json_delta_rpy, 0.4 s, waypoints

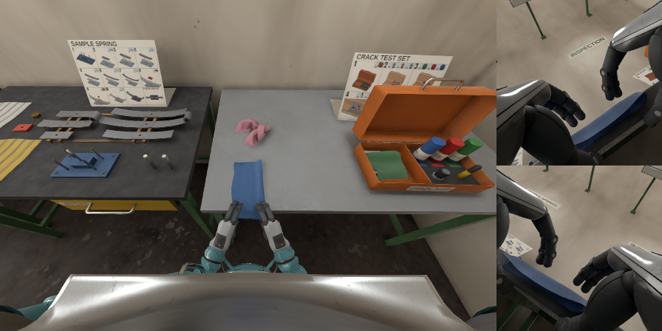R 338 -43 816, 85 36 -39, 38 10 92, 49, tips 15 15 124, 21 79 126, 4 79 125. L 338 36 815, 85 -35 -39, -38 10 -92, 50, tips 15 -15 124, 21 -79 125, 4 -80 125. Base. Head 0 54. Camera 126 0 1398, 58 0 -81, 0 -100 0

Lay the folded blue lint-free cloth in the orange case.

{"right": {"position": {"x": -1.9, "y": -0.3, "z": 7.2}, "rotation": {"roll": -0.1, "pitch": 0.0, "yaw": 0.0}, "grip": 0.37, "thumb": {"thumb_x": 0.0, "thumb_y": 5.7, "thumb_z": 0.0}, "index": {"index_x": 0.0, "index_y": -9.4, "index_z": 0.0}, "middle": {"middle_x": 0.0, "middle_y": -8.4, "middle_z": 0.0}}, "left": {"position": {"x": -2.8, "y": 0.1, "z": 7.7}, "grip": 0.37, "thumb": {"thumb_x": 0.1, "thumb_y": -6.9, "thumb_z": 0.0}, "index": {"index_x": 0.0, "index_y": 7.3, "index_z": 0.0}, "middle": {"middle_x": 0.0, "middle_y": 8.6, "middle_z": 0.0}}, "base": {"forward": 0.0, "left": -0.2, "turn_left": 0.0}}
